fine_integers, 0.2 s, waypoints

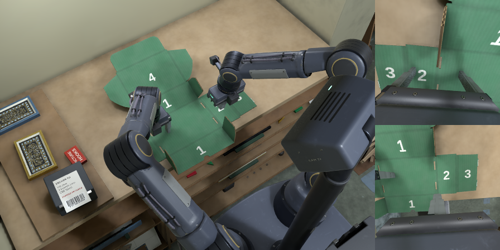R 446 -111 110, 16 0 -99, 1 -100 0, 0. L 519 118 15, 1 0 -100, -1 -100 0, 109. Base. Camera -183 433 1239, 46 -30 -83, -55 -83 -1
44555,-11073,10971,-31299,-78,-2456,0,51930,11788,1466,-31407,152,-154,10949,0,0,0

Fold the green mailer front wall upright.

39284,-11087,10871,-31410,-99,-1569,7,51582,11905,-597,-31195,-148,52,11000,-19,-28,-2
